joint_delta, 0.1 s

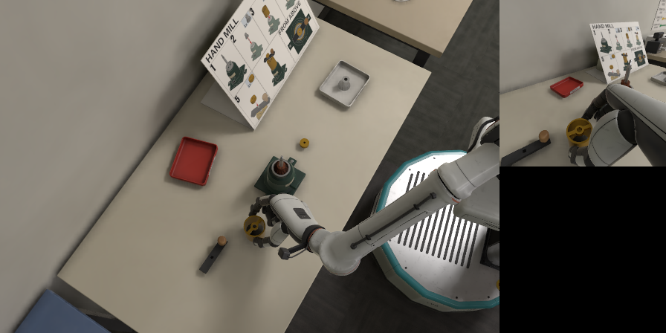R joints -49 41 89 -82 62 148, 671 420 861, 51 29 -81, 49 -87 1, 31, tips 21 31 177, 22 103 178, 9 64 89, -14 60 80, -31 60 72. Torso joints 463. Camera 540 695 2119, 16 -32 -94, -93 -36 -3

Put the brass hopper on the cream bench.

R501505500498496505485t504523495i502478495m500499500r499501499l501500500
